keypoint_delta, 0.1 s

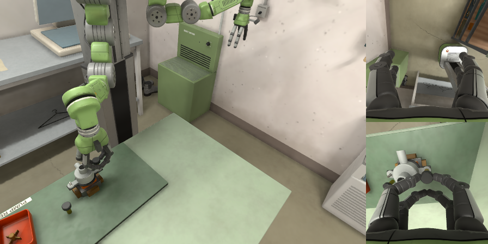R -241 622 482, 0 100 1, 75 0 67, 20, tips 19 -18 146, 18 18 146, -18 5 142, -18 -6 142. L 344 458 1259, 0 100 0, -52 0 -86, 126, tips 18 74 147, 18 -74 147, -18 -74 147, -18 74 147. Base. Camera 745, 5 65 75, 100 -8 0

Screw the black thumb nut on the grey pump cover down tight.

R497500497508501515493501486t500514494i500479491m500492496r500509496 L500500500 B500500500
